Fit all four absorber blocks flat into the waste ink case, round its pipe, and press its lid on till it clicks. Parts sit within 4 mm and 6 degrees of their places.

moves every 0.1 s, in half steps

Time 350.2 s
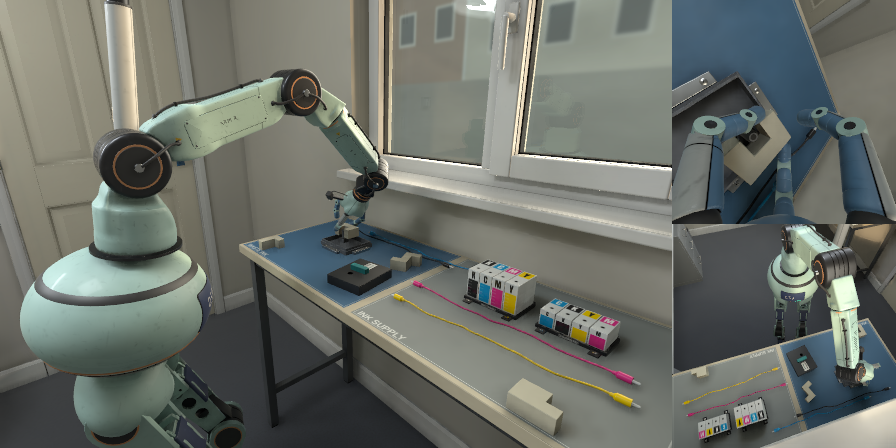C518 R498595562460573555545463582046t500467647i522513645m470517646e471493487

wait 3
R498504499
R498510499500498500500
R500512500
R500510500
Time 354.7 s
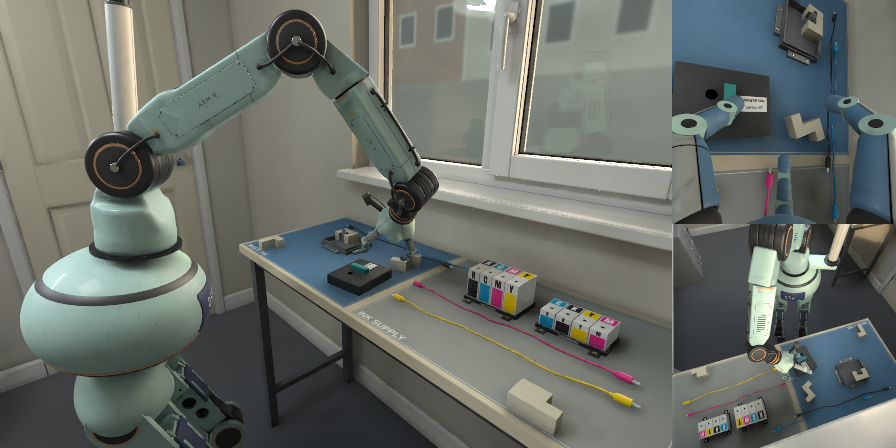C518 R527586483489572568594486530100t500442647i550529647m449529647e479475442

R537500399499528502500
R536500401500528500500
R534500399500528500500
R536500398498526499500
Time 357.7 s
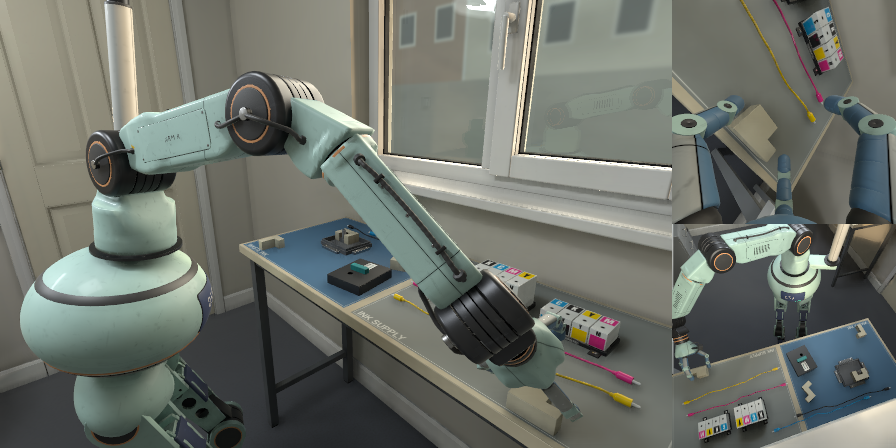C518 R569593371558567546580462454100t500442647i550529647m449529647e476502385

R503522487
R502528491
R501526496
R500516500
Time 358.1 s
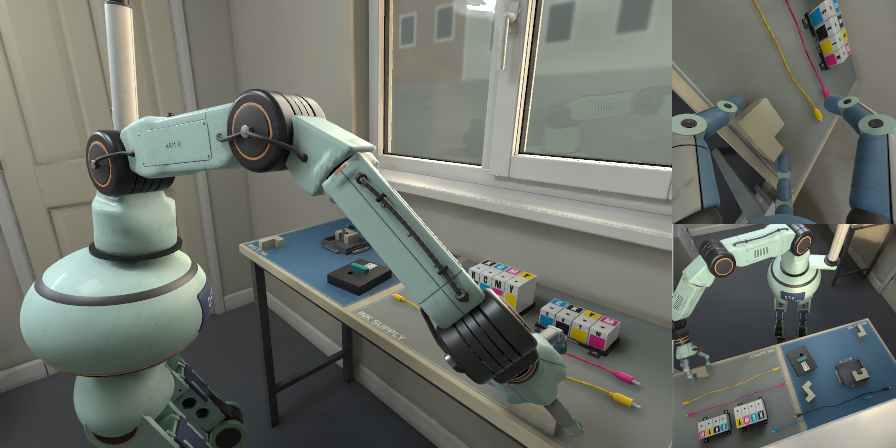C518 R569598369558567546580462454100t500442647i550529647m449529647e476508384

hold
hold
Rt500508500i496497500m505497500
Rt500514500i490494500m510494500
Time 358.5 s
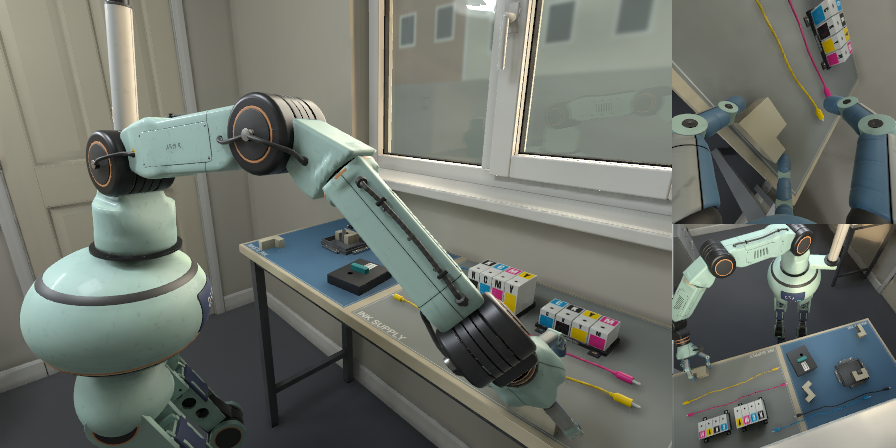C518 R569599369558567546580462454094t500446647i548528647m452528647e476508384

Rm510494500
Rt500506500i491494500m509495500
Rt500498500i496497500m499500500
Rt500501500i499499500m501499500
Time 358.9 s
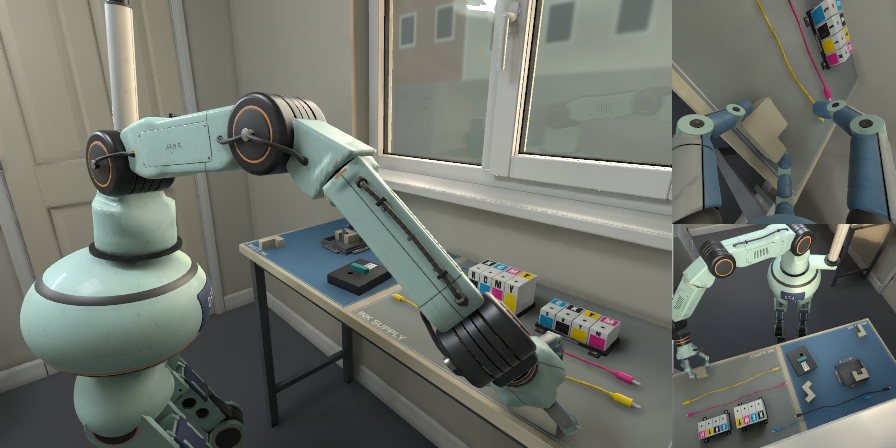C518 R569599369558567546580462454079t500452647i539522647m457525647e476508384

Rt500506499i496498499m504496499
Rt500507499i495497499m507495499
Rt500507499i494497499m508495499
Rm507494499
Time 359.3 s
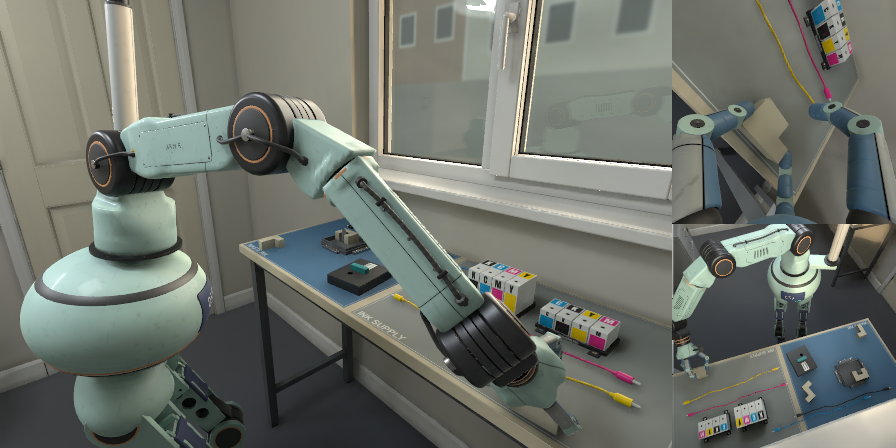C518 R569599369558567546580462454073t500454647i534520646m459526647e476508384

Rm507493499
Rm506492499
hold
R500496500
R500476500
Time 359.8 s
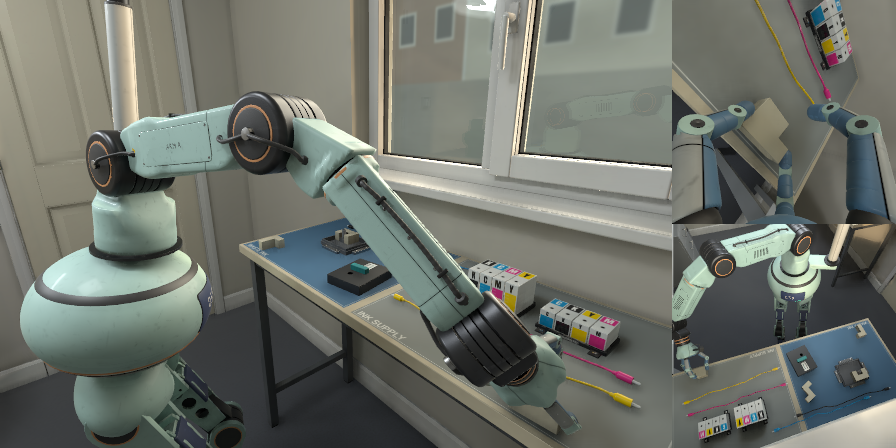C518 R569598369558567546580462454072t500454647i533519646m459526646e476508384

R498454503500500503500
R491446524501504508500
R481452549502508517500
R472464570500510523500
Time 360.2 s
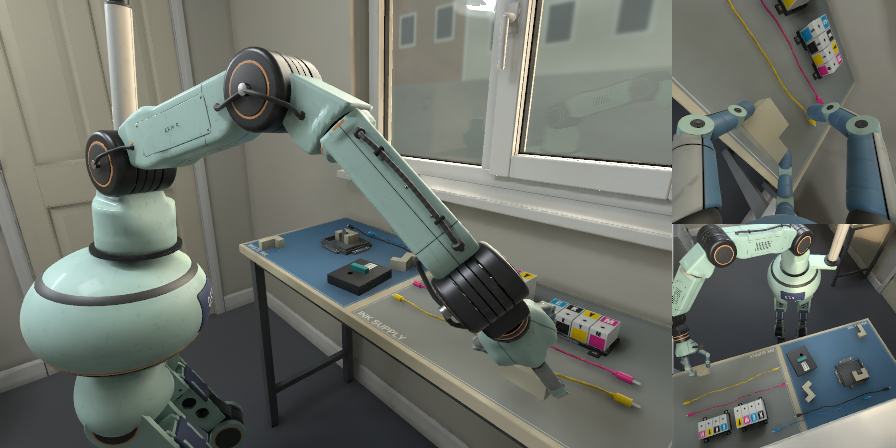C518 R566588376555571544581469450072t500454647i533519646m459526646e475495388

R467476583500510526500
R464486587498510524500m505491499
R463488591496510525500
R463490591493508522500
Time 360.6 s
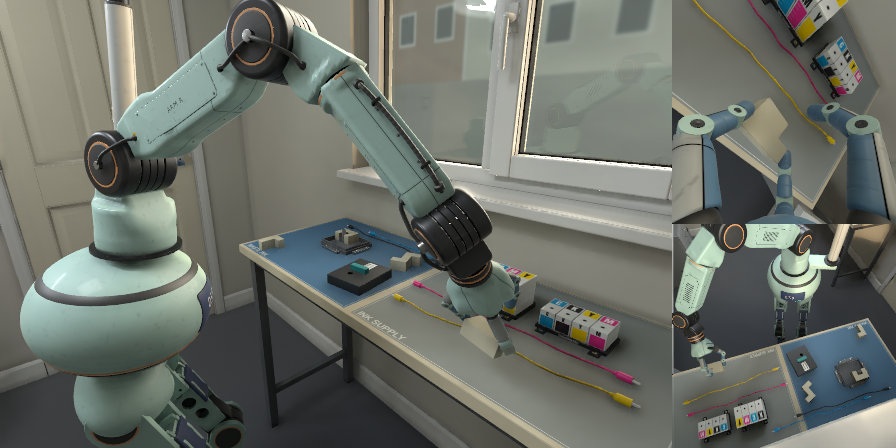C518 R558585396545581538581482444072t500454647i533519646m459525646e474479401

R462492592492506519500
R462494592492506517500
R461494594490506515500
R461494597489504514500
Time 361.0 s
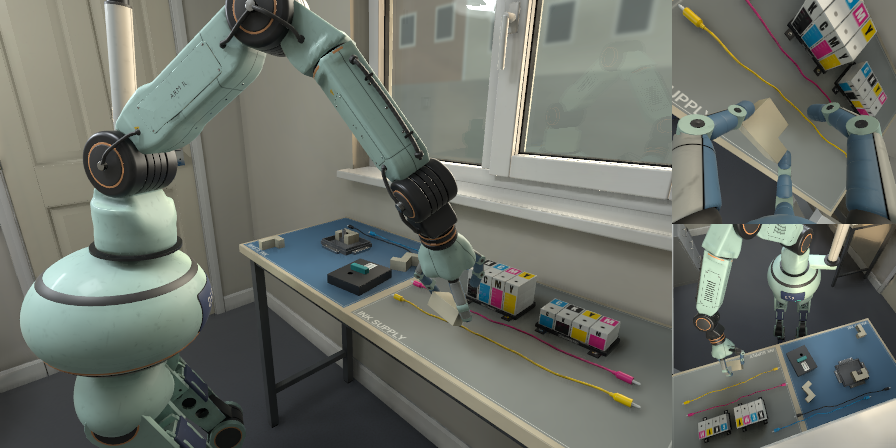C518 R550584416537588531580487441072t500454647i533519646m458525646e472467415

R461496594488502511500
R459498596490502510500
R459498596489502507500
R461498597489500504500
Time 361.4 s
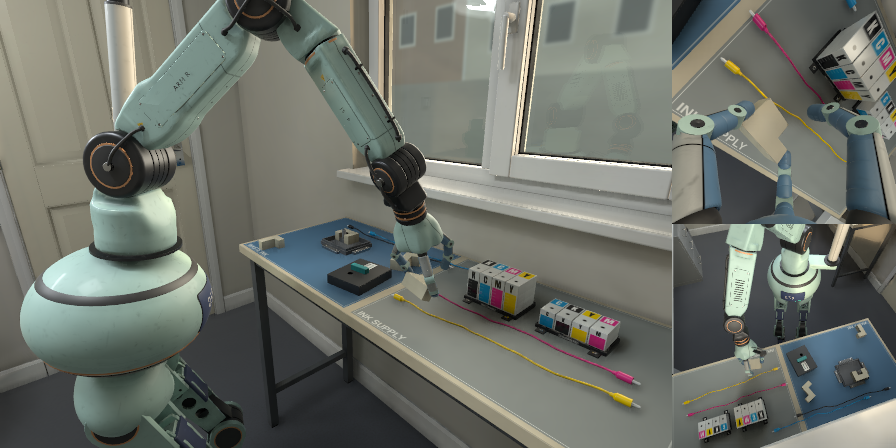C518 R541584436533592522579486440072t500454647i533519646m458525646e468459429

R459498596490498503500
R458498597490498500500
R458498597491496498500
R458500597493496497500
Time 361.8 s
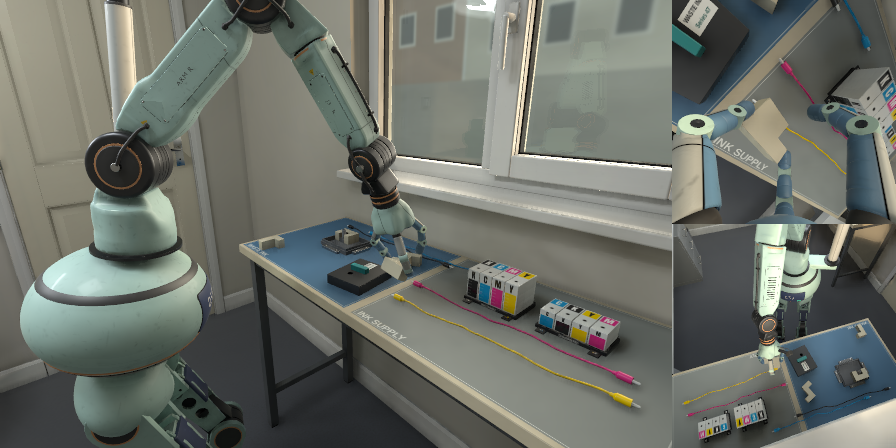C518 R532583457533593517580482443072t500454647i533519646m458525646e463455442

R459502596494494495500
R459500596496494492500
R459500596497494490500
R459500593497494490500
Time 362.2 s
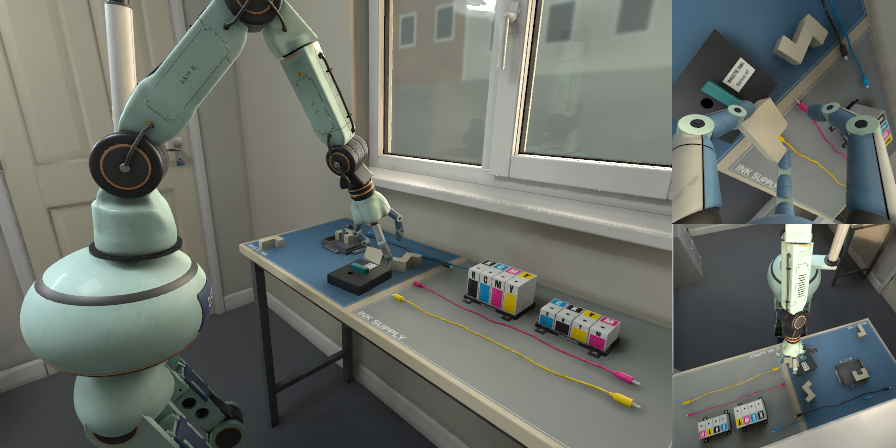C518 R523584478538591515581474447072t500454647i533519646m458525646e458452453

R459500593500492490500
R461498594502492488500
R461498594506492487500
R462500595508492486500
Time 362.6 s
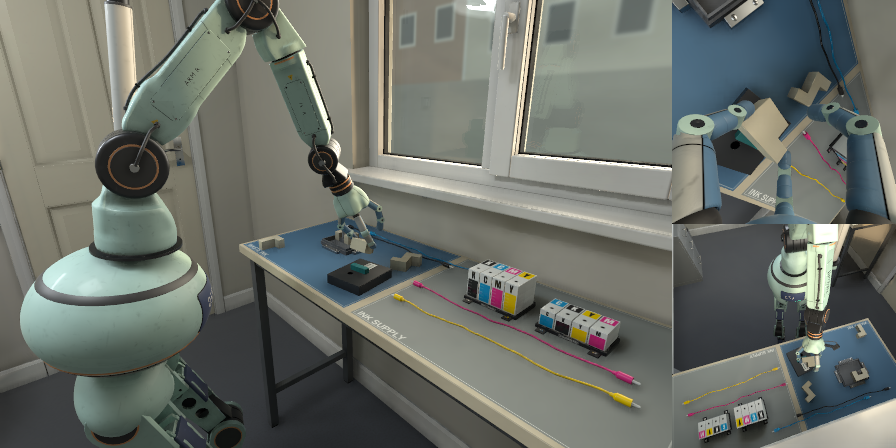C518 R515584499546587519581468451072t500454647i533519646m458525646e454452464

R462500592507492488500
R462500590508492486500
R460502591510492488500
R460502591514492488500
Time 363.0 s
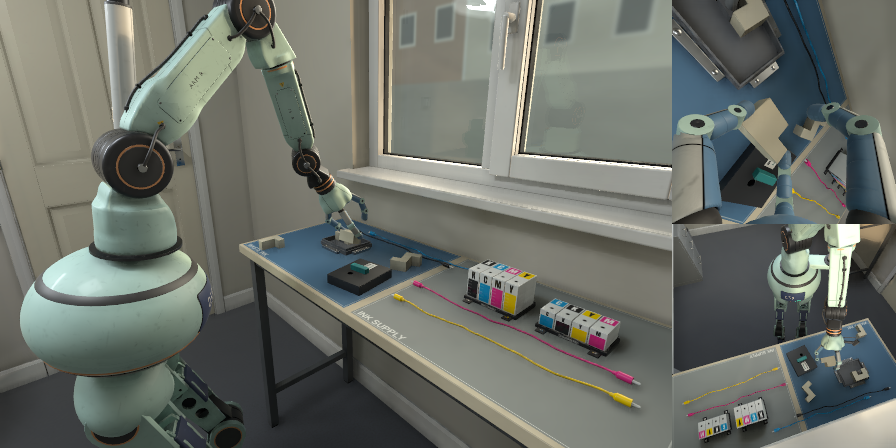C518 R507584519552581527580463453072t500454647i533519646m458525646e450454474

R463502588516494490500
R463502585516494490500
R463502585517492488500
R463504585519492489500
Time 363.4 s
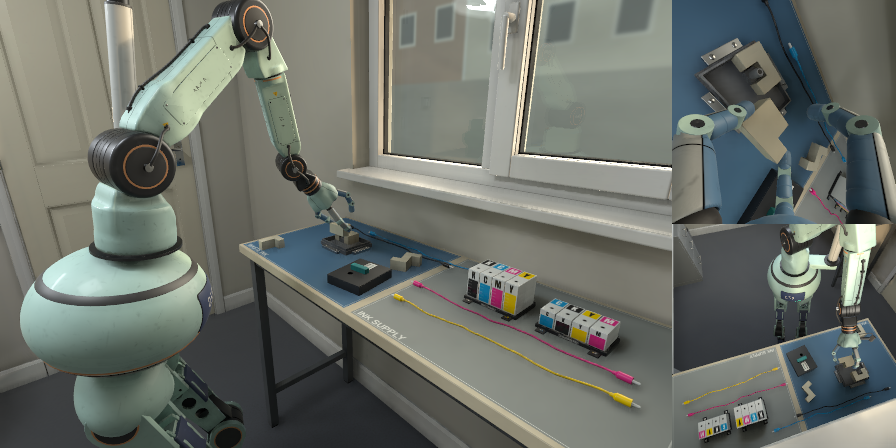C518 R498584539557572539580463452072t500454647i533519646m458525646e446458484

R468506579519494492500
R475510560515496494500
R484516536511498496500
R491512518
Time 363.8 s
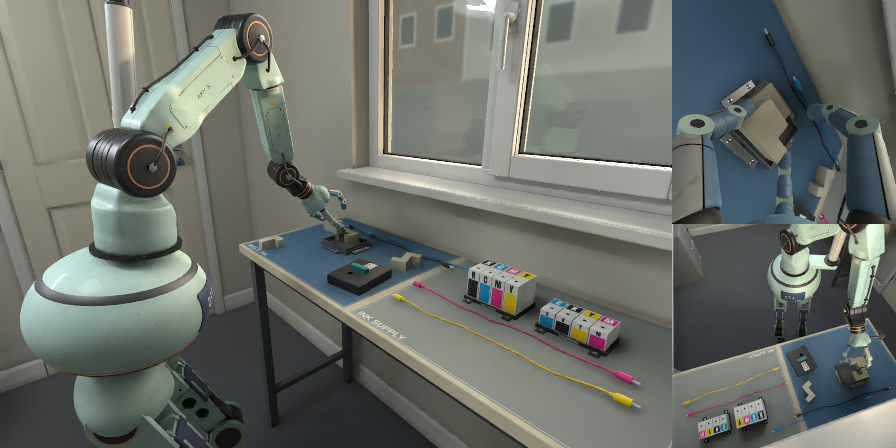C518 R494586550559566547579464451072t500454647i533519646m458525646e444464492

hold
hold
R501500498
hold
hold
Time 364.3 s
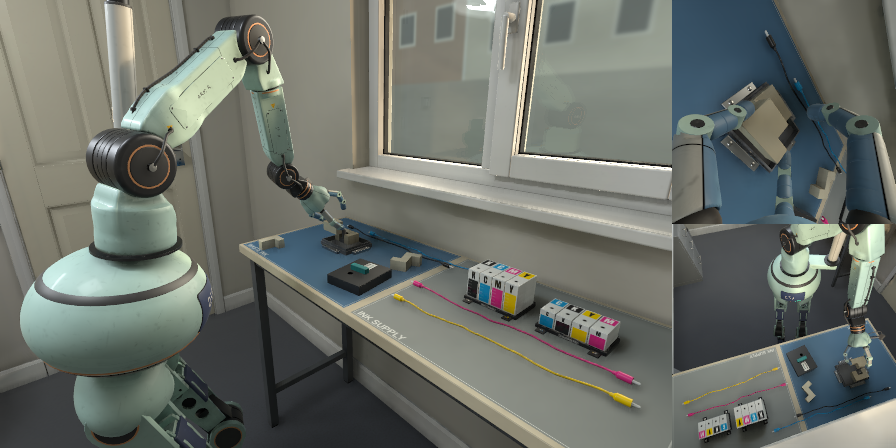C518 R494586550559566547579464451072t500454647i533519646m458525646e444464493

hold
R500502500501500498500
R500506497501498496500
R500510497
R501512498500498497500
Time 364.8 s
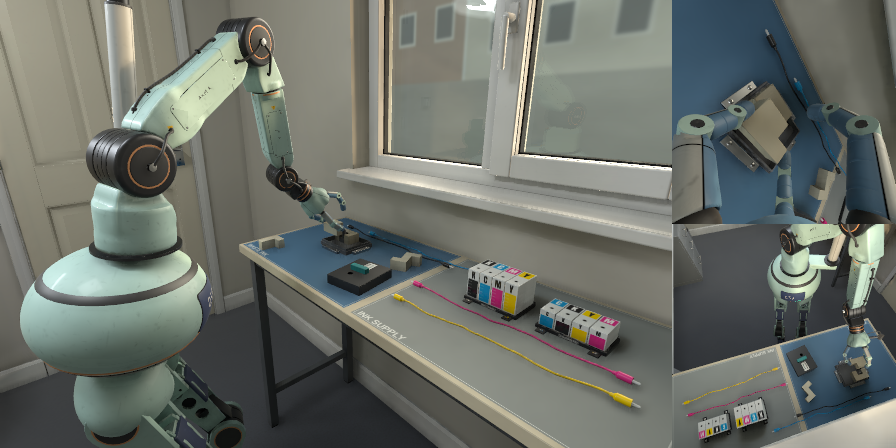C518 R494588550560565548579463451072t500454647i533519646m458525646e445466493

R501510498
R501510498
R500512500
R500512500
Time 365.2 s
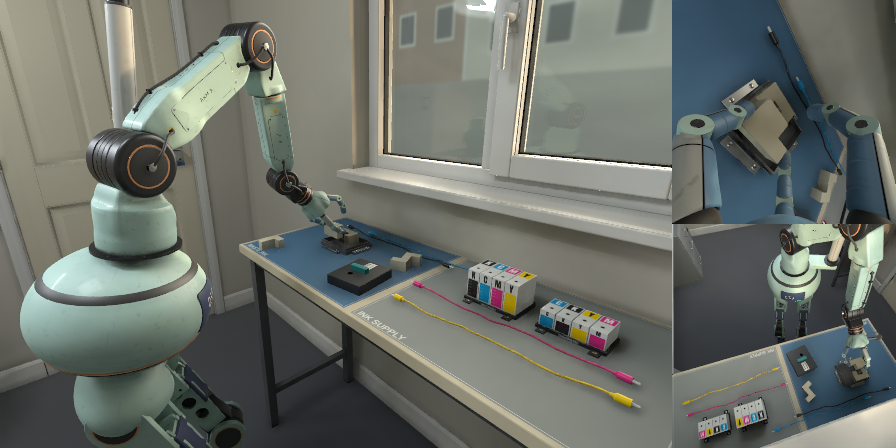C518 R494590550560564548579462452072t500454647i533519646m458525646e446468495

R500510500501500498500
R500510500
R500512500
R500512500
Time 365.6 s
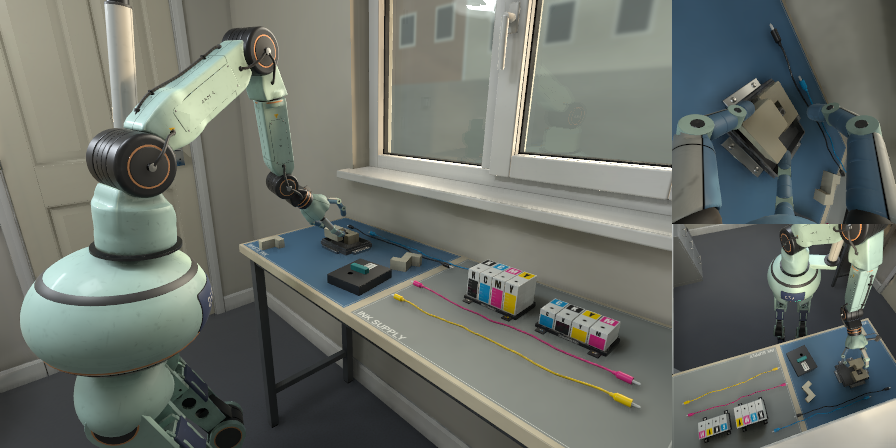C518 R494592550560563548579462451072t500454647i533519646m458525646e447470496

R500510500
R500510500
R500510500
R500510500
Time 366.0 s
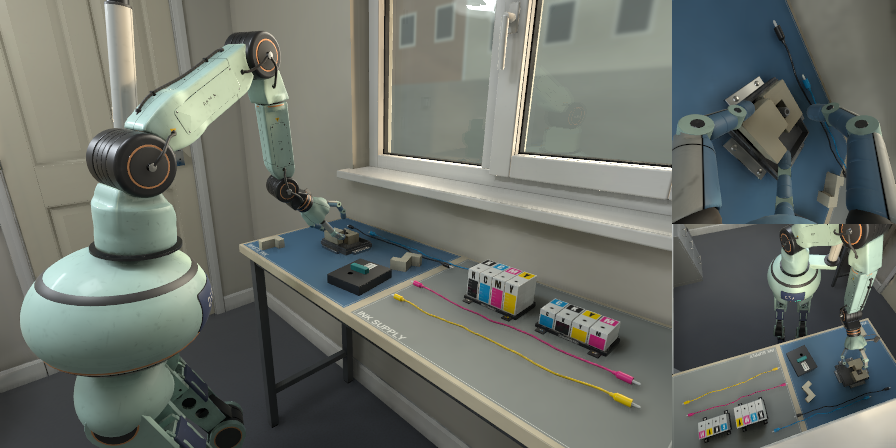C518 R494595550560563548579462452072t500454647i533519646m458525646e448472497

R500510500
R499510502
R500500500
hold
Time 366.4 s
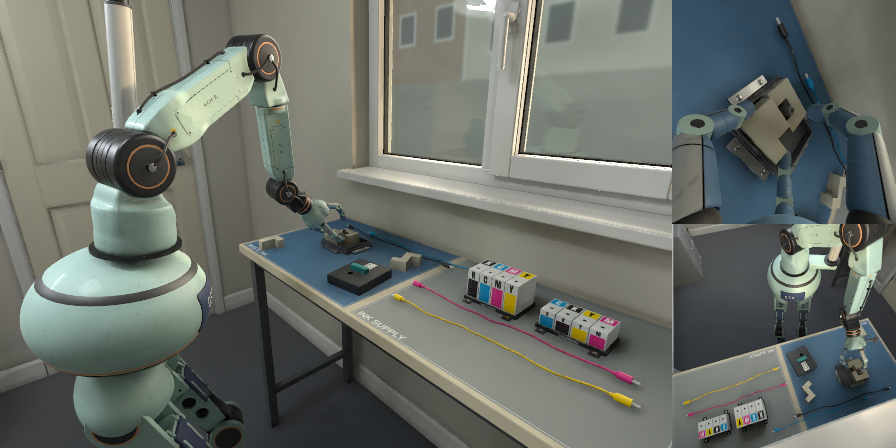C518 R493596550560563548579462452072t500454647i533519646m458525646e448473498

hold
hold
hold
hold
R503490500
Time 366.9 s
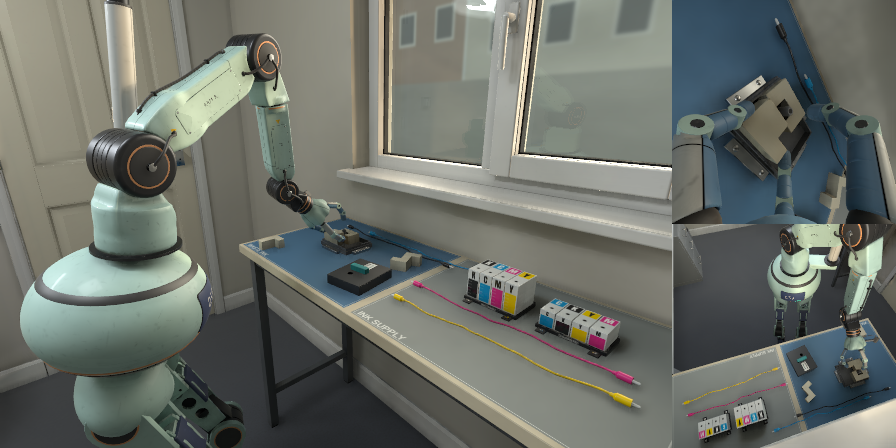C518 R494596550560563548579462452072t500454647i533519646m458525646e448473498

R503480500
R500474500
R499476502499500502500
R502480501496500505500
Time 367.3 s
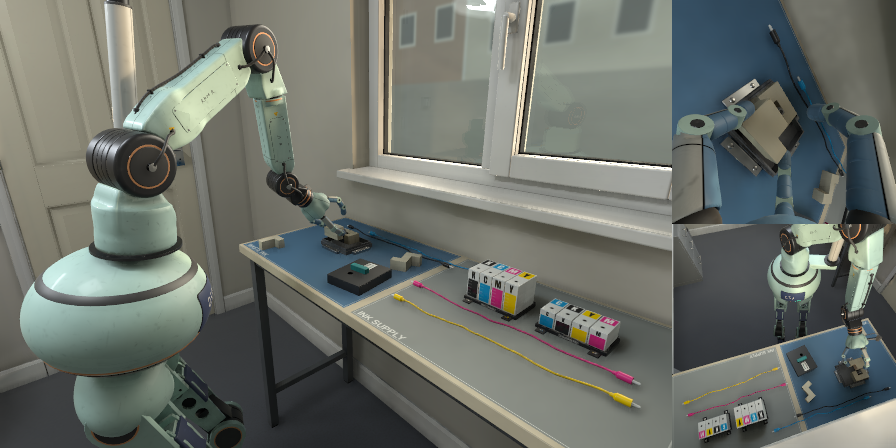C518 R494591550560564548579462452072t500454647i533519646m458525646e446469495

R503488502495502506500
R502492501496502505500
R499498502
hold
hold
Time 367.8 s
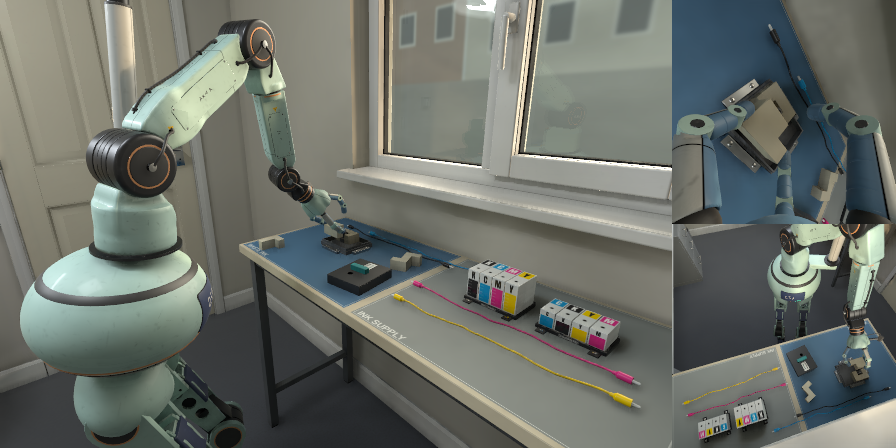C518 R494589550558567546580464452072t500454647i533519646m458525646e445466494

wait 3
R500502500501500498500
R498506499502500497500
R497508500501500496500
R499510502
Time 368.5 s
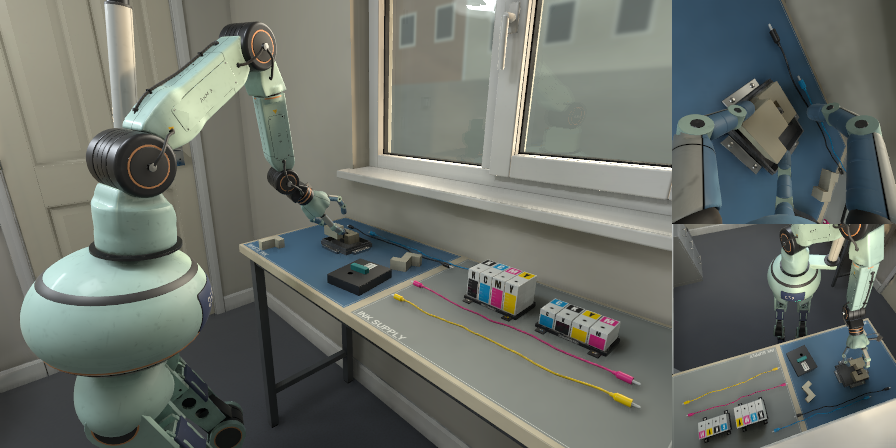C518 R494590550560565547579462452072t500454647i533519646m458525646e446468495

R500510500501500498500
R501510498
R500510500
R500510500
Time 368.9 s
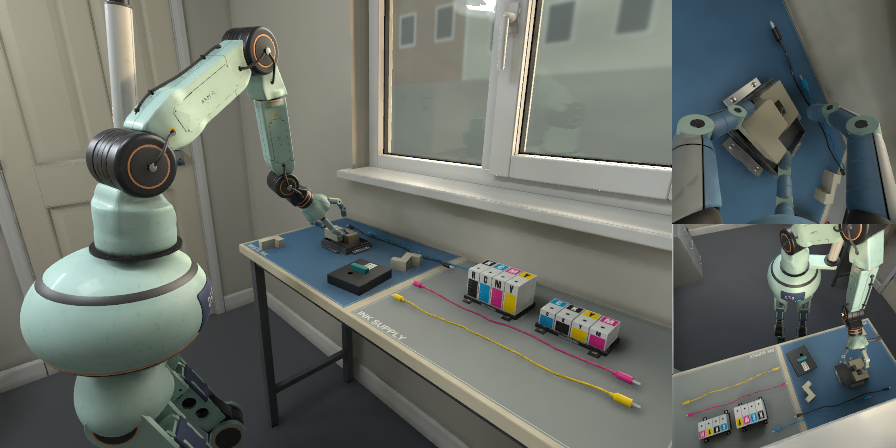C518 R494593550560565547579462451072t500454647i533519646m458525646e446470496

R500510500
R500510500
R500510500
R500510500
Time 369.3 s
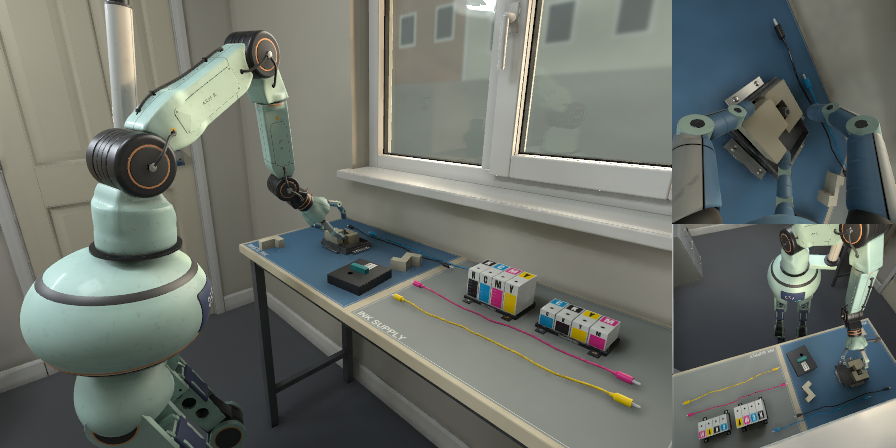C518 R494595550560565547579462451072t500454647i533519646m458525646e447472497

R498510499
R500500500
hold
hold
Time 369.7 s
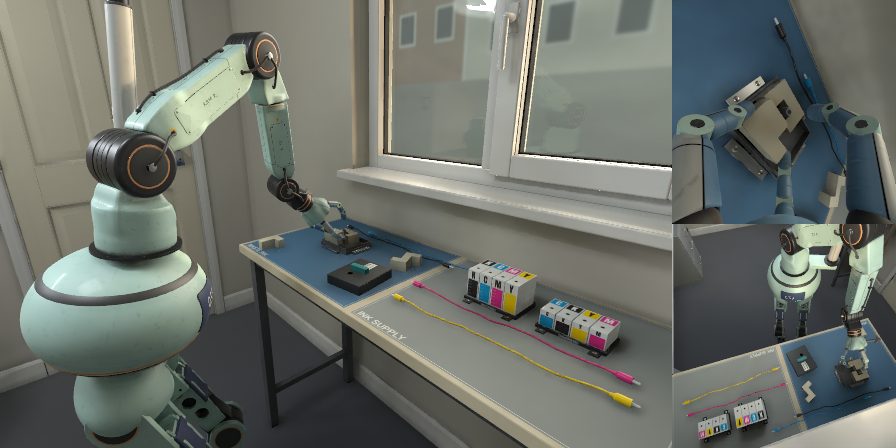C518 R494595550560565547579462451072t500454647i533519646m458525646e447472497

hold
hold
hold
R501492498
R501484498
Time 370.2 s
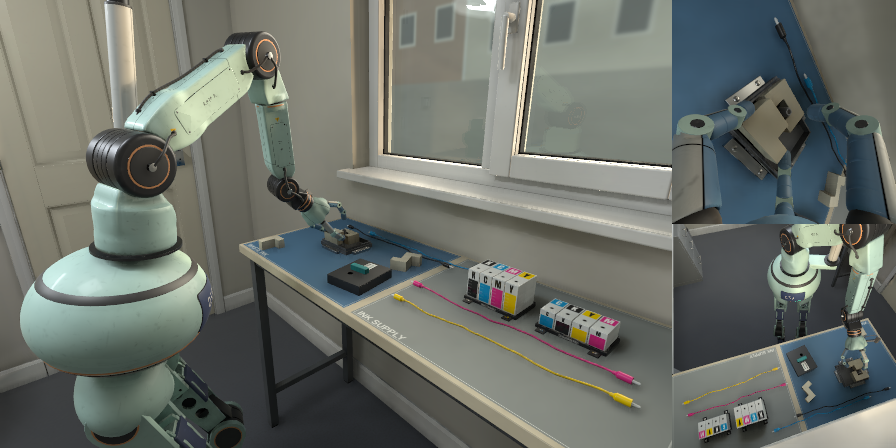C518 R494595550560565547579462451072t500454647i533519646m458525646e447471497

R500480500
R500478500
R500480500
R499486502499498502500
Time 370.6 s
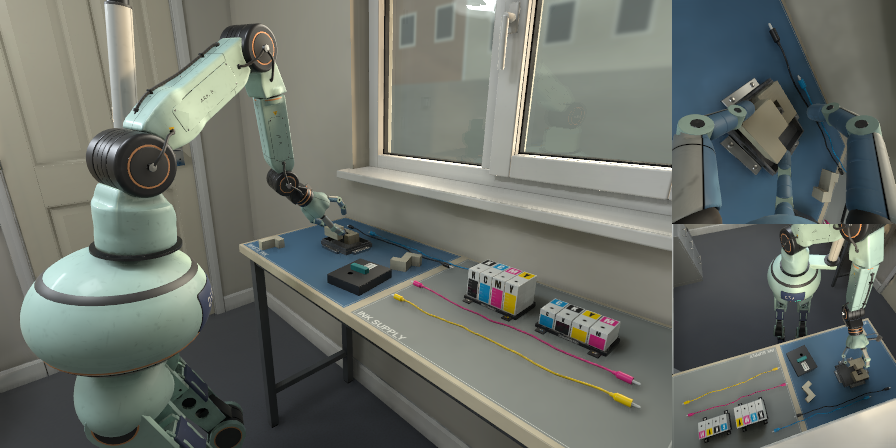C518 R494590550560565547579462451072t500454647i533519646m458525646e446468495

R499492502
hold
hold
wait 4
R500502500
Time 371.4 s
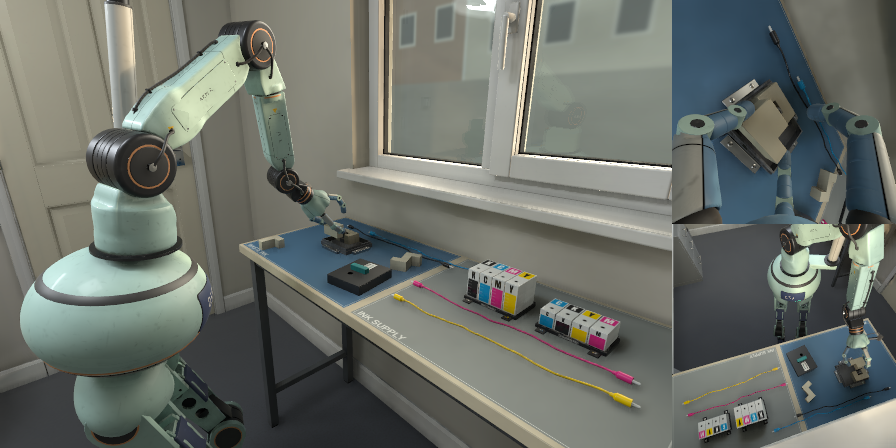C518 R494589550559565547579462452072t500454647i533519646m458525646e446467494

R500506500500502500500
R500510500
R500510500
R502510501
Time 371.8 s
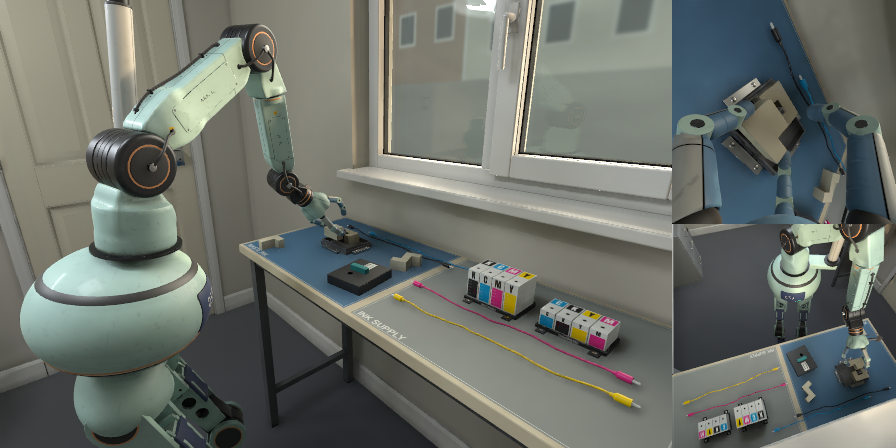C518 R494591550560565547579462451072t500454647i533519646m458525646e446468495

R502510501
R500510500
R500510497
R501510498
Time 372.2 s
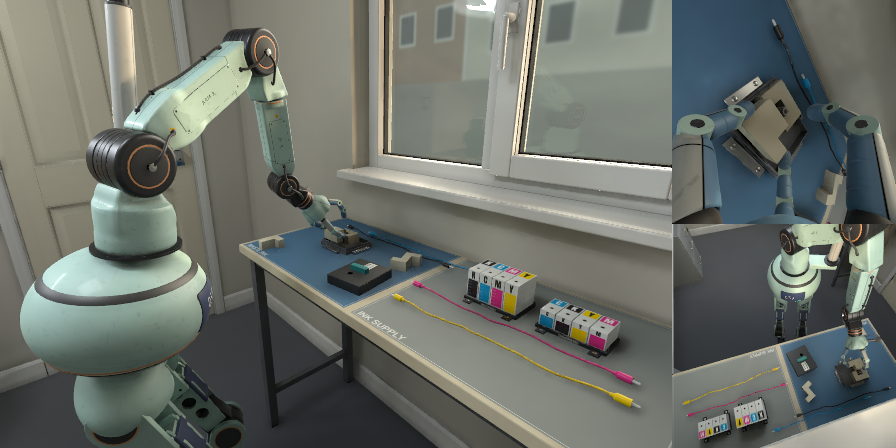C518 R494594550560565547579462452072t500454647i533519646m458525646e447470496

R500510500
R500510500
R500510500
R499510502
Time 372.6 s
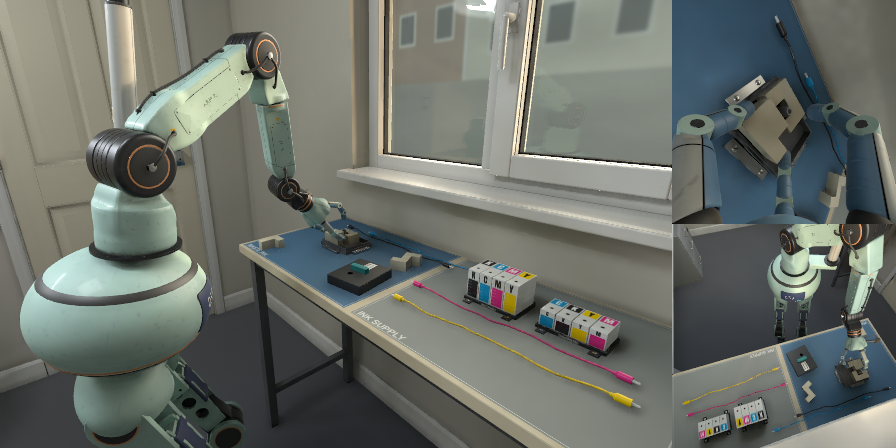C518 R494596550560565547579462452072t500454647i533519646m458525646e447472497

R497510500
R496510502
R498510503
R499506502
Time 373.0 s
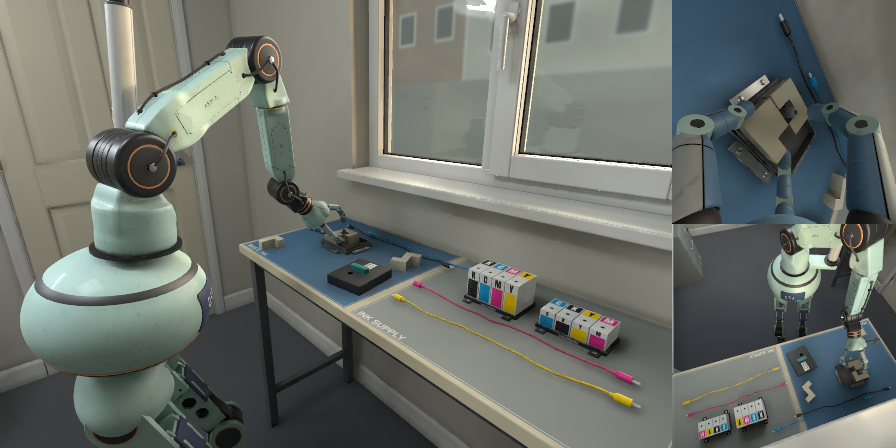C518 R494598551560565547579462451072t500454647i533519646m458525646e448474498

hold
hold
Rt500503500m503496500
Rt500499500m500500501
R500498500t500498500i502501500m498501500
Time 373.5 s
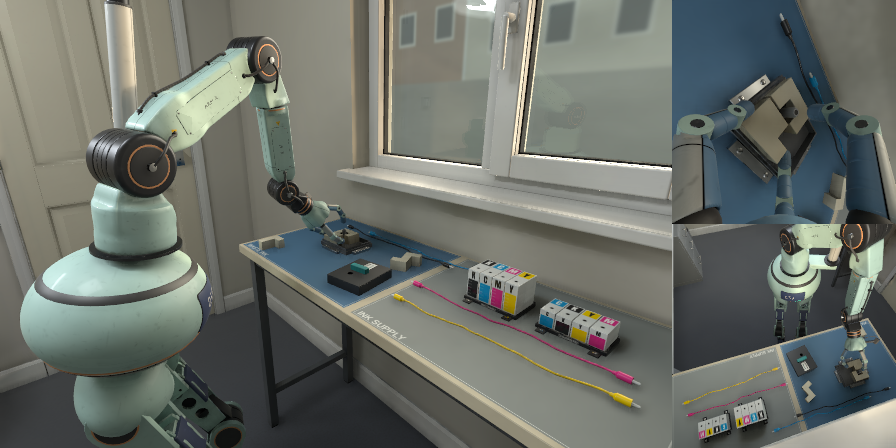C518 R493598551560565547579462451073t500454647i533519646m458525647e448474499

R500496500t500496500i504502500m497502500
R500496500t500491500i513508501m492504500
R500496500i513507501
Rt500496500m497501500
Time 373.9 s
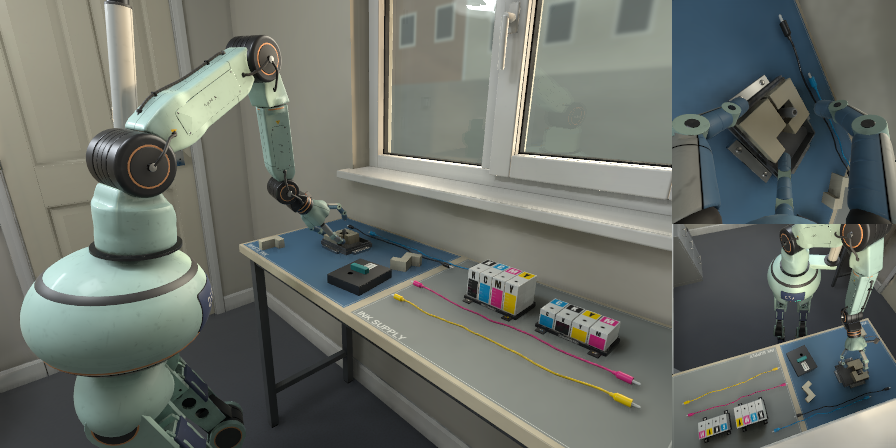C518 R493597551560565547579462452091t500445647i543525647m451529647e448473498

Ri505503500m501499500
hold
hold
R502478497498502499500
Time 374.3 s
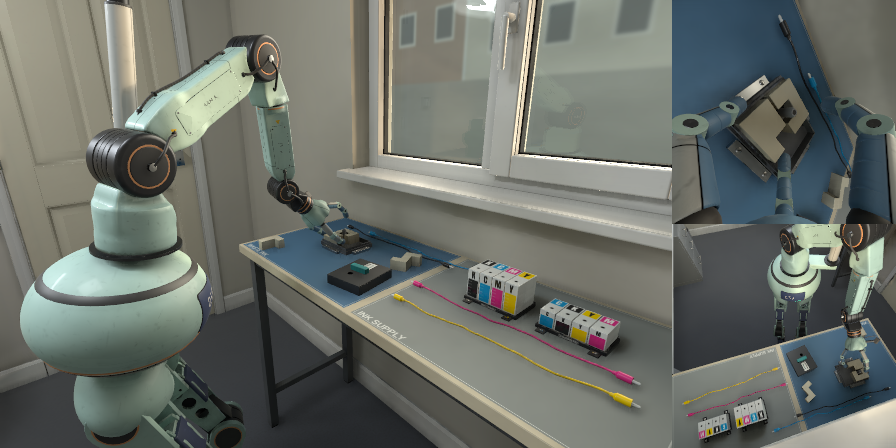C518 R493597550560565546579462451095t500445647i548527647m452528647e447473498

R510460490498506499500
R530464472497518498500
R551480456495530496500t500497500i503502500m498501500
R561490449494536495500
